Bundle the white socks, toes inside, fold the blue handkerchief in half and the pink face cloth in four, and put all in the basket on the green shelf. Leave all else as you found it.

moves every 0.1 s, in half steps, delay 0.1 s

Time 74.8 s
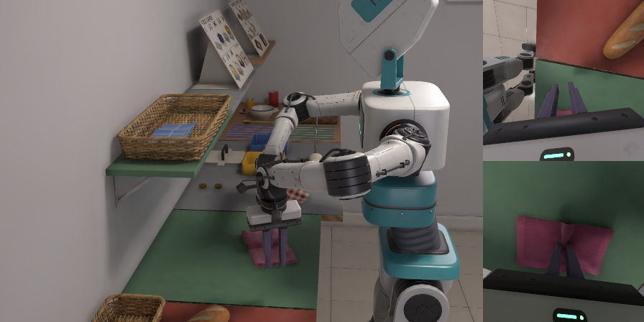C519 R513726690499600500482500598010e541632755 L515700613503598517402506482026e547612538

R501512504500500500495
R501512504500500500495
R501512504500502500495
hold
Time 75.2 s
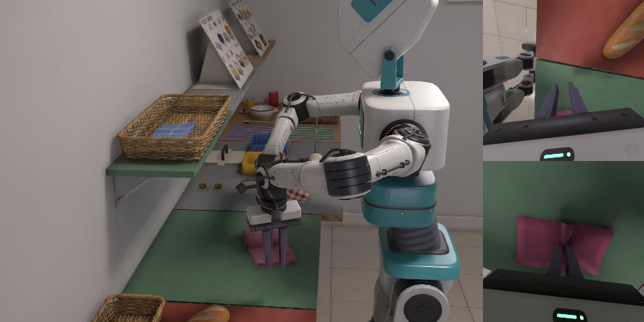C519 R513726690499600499482500598010e541632755 L515700613503598517402506482026e547612538

hold
hold
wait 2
R502472506502496499500
R503432510503492501500
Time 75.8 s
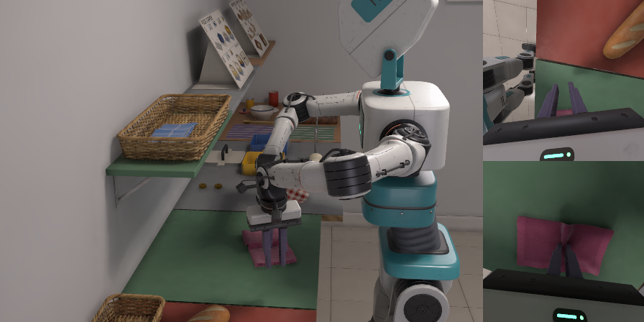C519 R513724690499600500481500598010e541631755 L515701613503598517402506482026e547612538

R501404510501490504500
R502392508501490504500e509434520 Le500502500
R501390510501488504500
R500392513502484506500
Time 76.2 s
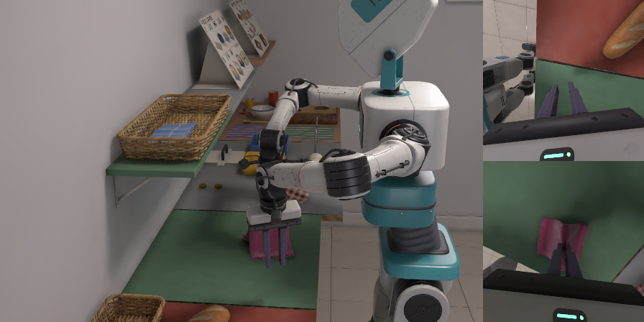C519 R513701692495600500473498596009e543618760 L515700613503598517402506482026e547612538

R499394517504480507500
R498394520505478509500
R496396520506476511500 L500500500
R497396524506474511500
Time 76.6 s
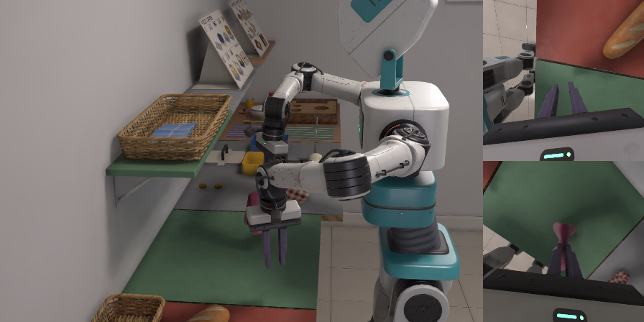C519 R513678696487599502458493591009e548606765 L515700613503598517402506482026e547612538

R495396525506472513500e531448518
R495396525508470512500e532448515
R495394525510470512500
R493394525510472512500
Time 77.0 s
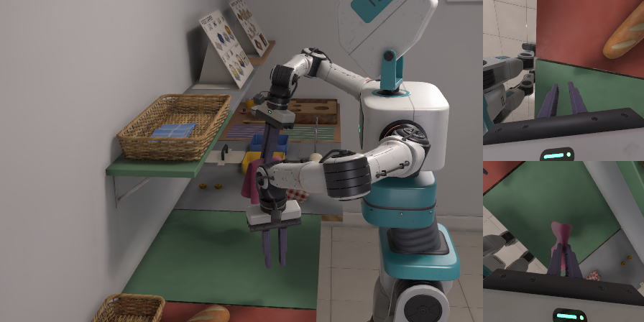C519 R512655702478597503440484578009e555595769 L515700613503598517402506482026e547612538

R493396525510474512500
R495396525511472513500
R495394525511472513500
R495394525512472513500e528462502
